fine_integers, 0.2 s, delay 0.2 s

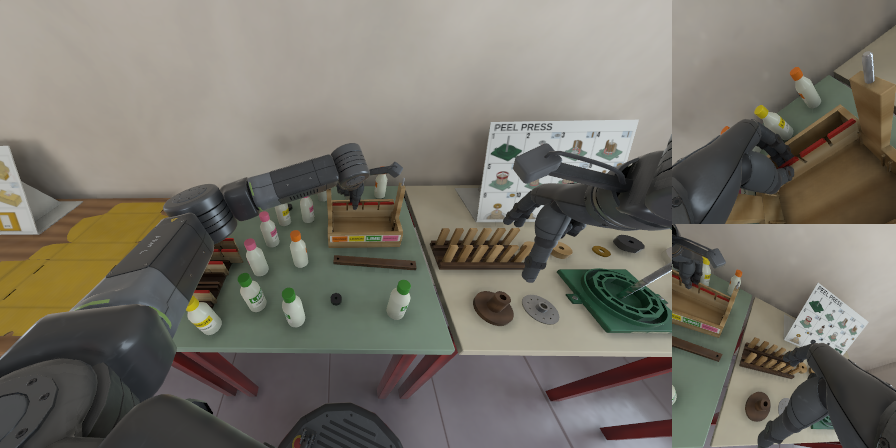R 422 -157 240, 0 0 -100, 100 0 0, 96, tips 15 -12 123, 24 105 124, 6 106 125, -10 40 66, -21 39 59. L 619 172 86, 4 -3 -100, -94 -33 -3, 0, tips 14 -39 124, 23 -55 125, 6 -54 125, -10 -42 58, -21 -41 52. Base. Camera 102 30 513, 67 27 -69, 35 -94 -2
42190,-15678,24025,22199,22222,38,9600,1507,-1226,12300,2377,10543,12432,616,10630,12534,-974,4040,6593,-2124,3890,5949,61919,17215,8563,-25577,18143,-808,39,1417,-3885,12419,2321,-5452,12514,587,-5397,12513,-1001,-4207,5762,-2140,-4085,5232,0,0,0

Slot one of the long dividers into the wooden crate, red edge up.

42197,-15655,24017,22190,22213,29,9600,1492,-1200,12307,2312,10562,12425,593,10631,12533,-978,4050,6578,-2065,3915,5914,61922,17321,5845,-25521,18112,-844,41,1417,-4235,12319,2291,-5246,12458,587,-5197,12463,-1042,-4152,5815,-2071,-4001,5297,4,5,1
